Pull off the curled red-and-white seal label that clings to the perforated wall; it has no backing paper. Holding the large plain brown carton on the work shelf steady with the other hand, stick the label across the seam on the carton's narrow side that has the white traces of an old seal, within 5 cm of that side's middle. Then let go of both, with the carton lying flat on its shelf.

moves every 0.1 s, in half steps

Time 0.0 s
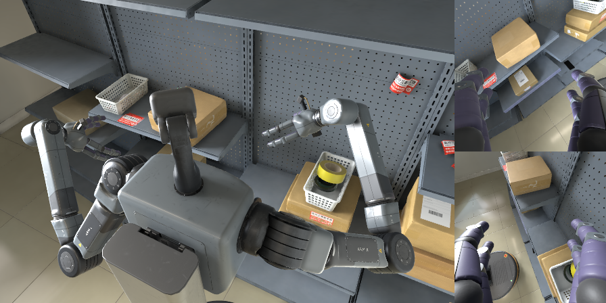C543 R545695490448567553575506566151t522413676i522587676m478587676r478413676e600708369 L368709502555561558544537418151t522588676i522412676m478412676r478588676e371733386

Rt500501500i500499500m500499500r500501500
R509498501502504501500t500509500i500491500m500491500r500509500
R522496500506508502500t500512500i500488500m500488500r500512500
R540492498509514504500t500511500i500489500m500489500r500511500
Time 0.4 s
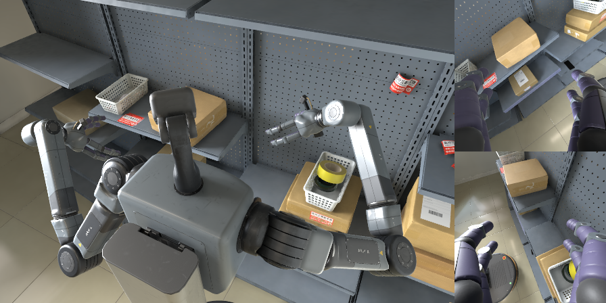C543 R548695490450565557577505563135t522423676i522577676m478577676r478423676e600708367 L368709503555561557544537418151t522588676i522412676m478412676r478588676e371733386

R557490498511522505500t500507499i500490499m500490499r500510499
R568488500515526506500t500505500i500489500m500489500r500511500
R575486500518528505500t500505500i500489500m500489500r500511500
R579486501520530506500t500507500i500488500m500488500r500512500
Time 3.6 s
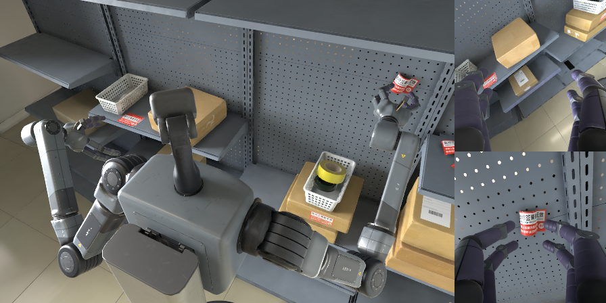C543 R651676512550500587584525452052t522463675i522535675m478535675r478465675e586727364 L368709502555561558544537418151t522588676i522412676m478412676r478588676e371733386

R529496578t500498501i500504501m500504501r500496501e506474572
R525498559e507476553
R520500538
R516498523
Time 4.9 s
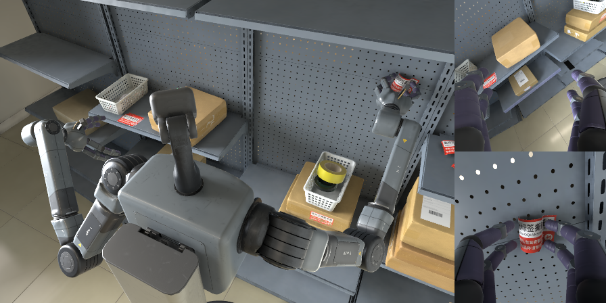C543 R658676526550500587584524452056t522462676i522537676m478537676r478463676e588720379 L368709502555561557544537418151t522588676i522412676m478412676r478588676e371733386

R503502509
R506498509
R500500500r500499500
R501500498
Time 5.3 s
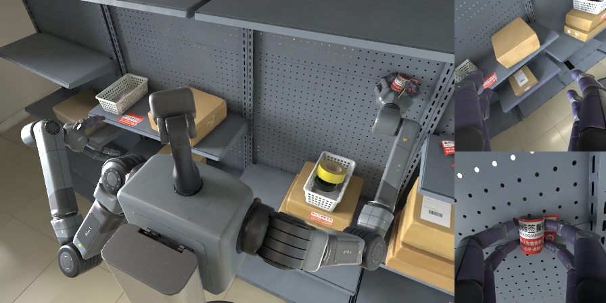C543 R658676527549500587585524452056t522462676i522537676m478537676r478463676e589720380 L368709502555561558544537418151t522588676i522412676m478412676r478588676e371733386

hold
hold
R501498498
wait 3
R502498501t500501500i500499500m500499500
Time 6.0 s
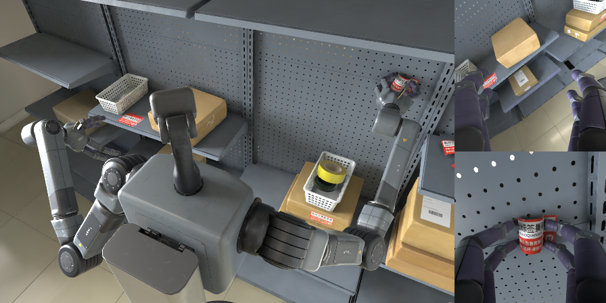C543 R658676527550500587584524452056t522462676i522537676m478537676r478462676e588720380 L368709502555561557544537418151t522588676i522412676m478412676r478588676e371733386

Rt500509500i500491500m500491500r500509500
Rt500512500i500488500m500488500r500511500
Rt500512500i500488500m500488500r500511500
Rt500501500i500501500m500501500
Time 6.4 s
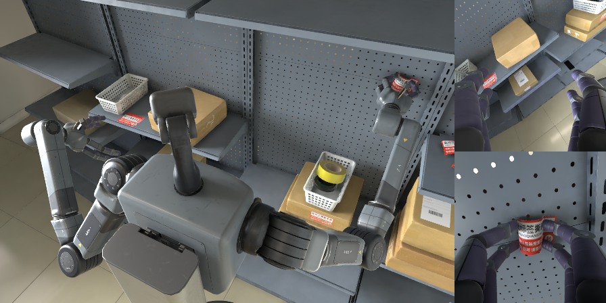C543 R659676527550500587584524452042t522470677i522531677m478531677r478469676e589720380 L368709502555561557544537418151t522588676i522412676m478412676r478588676e371733386

Rt500504498i500495498m500494498r500504499
Rt500507497i500489496m500489496r500508497
Rt500509497i500484496m500485496r500510497
Ri500486496
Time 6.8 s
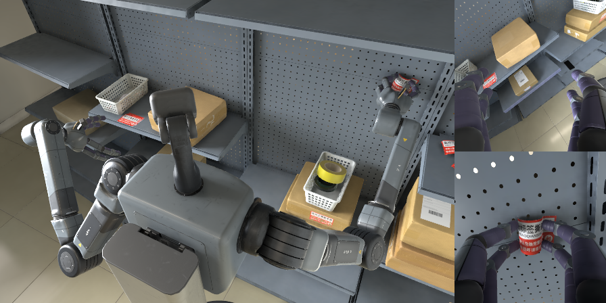C543 R659676527550500587584524452041t522471676i522530676m478531676r478470676e589720380 L368709502555561557544537418151t522588676i522412676m478412676r478588676e371733386

Rr500511497
hold
hold
hold
hold
R498500499
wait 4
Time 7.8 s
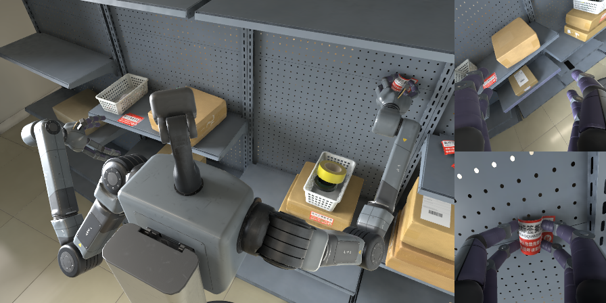C543 R658676527550500587584524452038t522471675i522529675m478529676r478471675e588720380 L368709502555561557544537418151t522588676i522412676m478412676r478588676e371733386

hold
R498500499
hold
R499500497
R499500497
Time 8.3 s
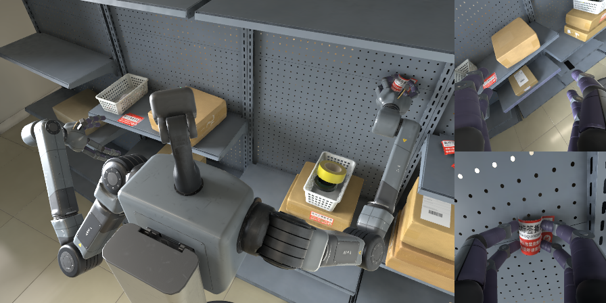C543 R658676527550499587584524452037t522472675i522528675m478528676r478471675e588720380 L368709502555561557544537418151t522588676i522412676m478412676r478588676e371733386

R498500496
R498500496
R497500493
R495500489
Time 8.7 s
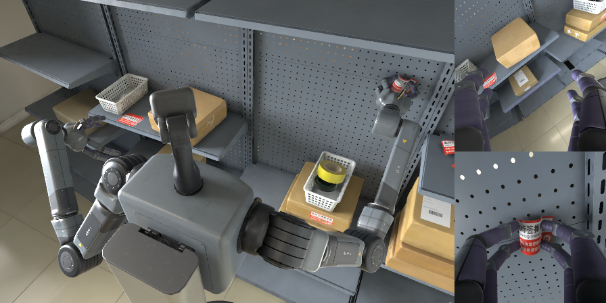C543 R658676526550499587584524452037t522472675i522528675m478528676r478471675e588721379 L368709502555561557544537418151t522588676i522412676m478412676r478588676e371733386

R492500487
R491500484i500490497m500490497
R495500489
hold
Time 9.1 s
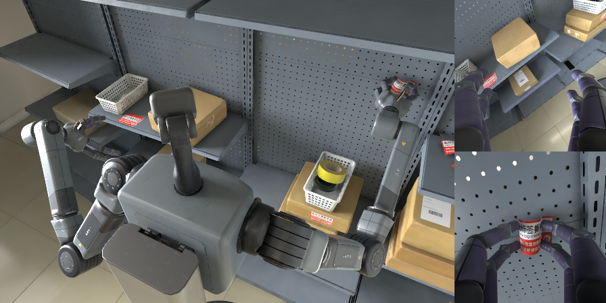C543 R656676523550500587584524452037t522472675i522528675m478528676r478472675e588722376 L368709502555561557544537418151t522588676i522412676m478412676r478588676e371733386

hold
Rt500507499i500490498m500490498r500509498
Rt500505499i500494499m500494499r500505499
Rt500498502i500503503m500503503r500497503
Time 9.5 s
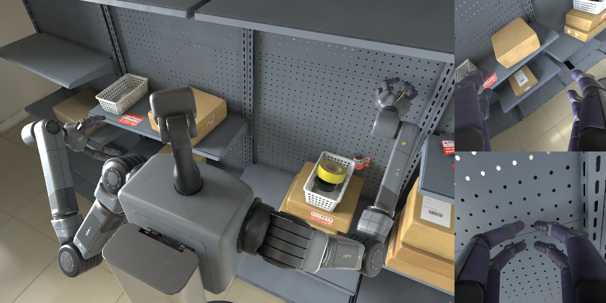C543 R656676523550500587584524452015t522482673i522516672m478516673r478483673e588722376 L368709502555561557544537418151t522588676i522412676m478412676r478588676e371733386

Rt500499502i500503503m500503503r500498503
Rt500496502i500505502m500504502r500495502
Rt500502500i500497499m500496499r500503499
Rt500502501i500499501m500499501r500502501
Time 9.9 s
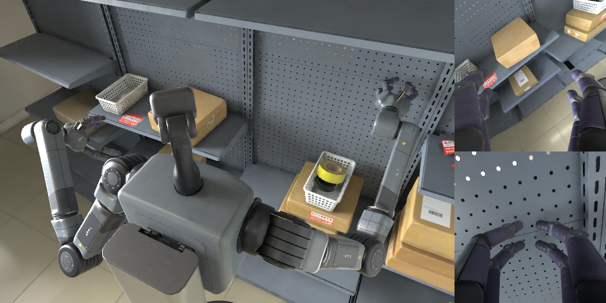C543 R656676523550500587584524452020t522480675i522519675m478518675r478480675e588722376 L368709502555561557544537418151t522588676i522412676m478412676r478588676e371733386

Rt500502500i500497500m500497500r500503500
Rt500505498i500493498m500493498r500507498
Rt500501500i500501500m500501500r500500501
R497506493497498501500t500490501i500511501m500512501r500489501
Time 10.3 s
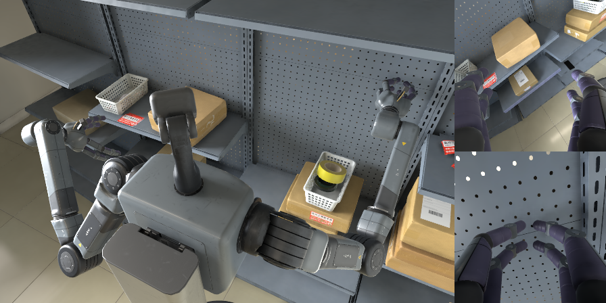C543 R656676523549500587584524452015t522482675i522516674m478516675r478483675e588722376 L368709502555561557544537418151t522588676i522412676m478412676r478588676e371733386

R494518481492498502500t500481501i500521502m500522501r500479501
R488534468485500504500t500475500i500526501m500526500r500475500
R483550457478498507500t500479500i500523500m500523500r500477500
R483566454473498508500i500515500
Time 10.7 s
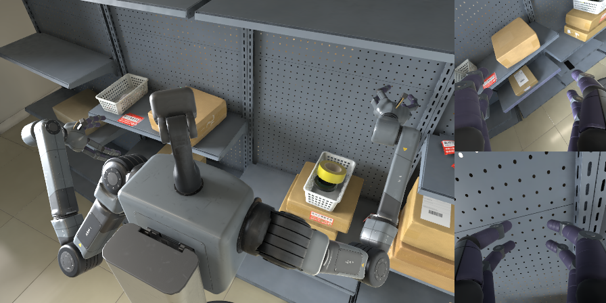C543 R653685515548513587584520450070t522455676i522544676m478544676r478456676e589723369 L368709502555561557544537418151t522588676i522412676m478412676r478588676e371733386

R488580458467498509500
R491588467464496510500e511494469
R495590475463496511500e511490483
R496588478463498511500e513486492
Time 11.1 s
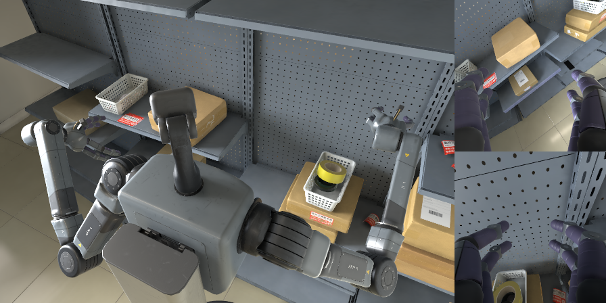C543 R651706508545539581584513447077t522452676i522548676m478548676r478451676e591722362 L368709502555561557544537418151t522588676i522412676m478412676r478588676e371733386

R497586479463498508500e512486496
R497588479463496508500e511486505
R499588480463496511500e509486511
R500584483466498511500e508488517
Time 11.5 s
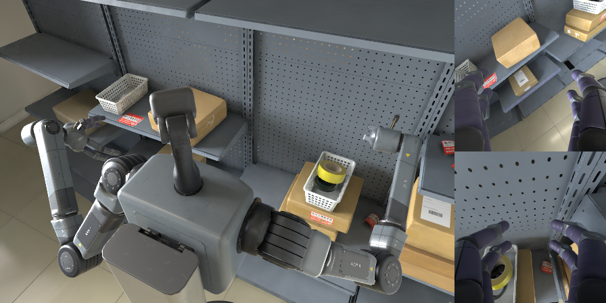C543 R650726503539562568584505447077t522452676i522548676m478548676r478451676e593719362 L368709502555561558544537418151t522588676i522412676m478412676r478588676e372733386

R497572486470498509500e505492518
R498554489477498506500
R498538492482498505500
R499522494489500502500
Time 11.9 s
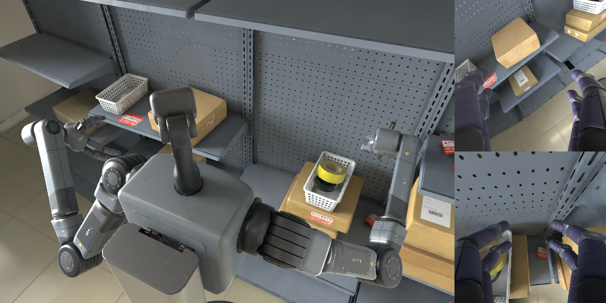C543 R650737501535574557585500447077t522452676i522548676m478548676r478451676e594718365 L368709502555561557544537418151t522588676i522412676m478412676r478588676e371733386

hold
hold
hold
hold
R503486495497502505500t500504500i500496500m500496500r500504500
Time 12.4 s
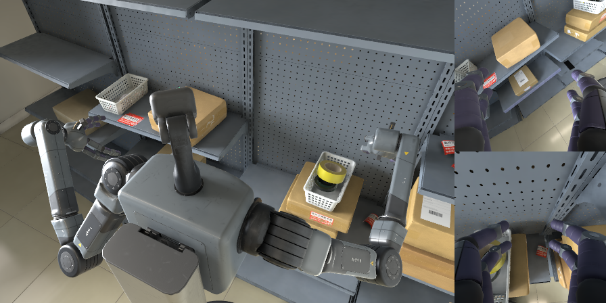C543 R650738500536574557585500447077t522452676i522548676m478548676r478451676e594718365 L368709502555561557544537418151t522588676i522412676m478412676r478588676e371733386

R507470490493504507500t500505500i500495500m500495500r500505500
R511452488489508509500t500505500i500495500m500495500r500505500
R513442485485510511500t500502500
R517428482481512514500t500506499i500492499m500492499r500508499e516456552
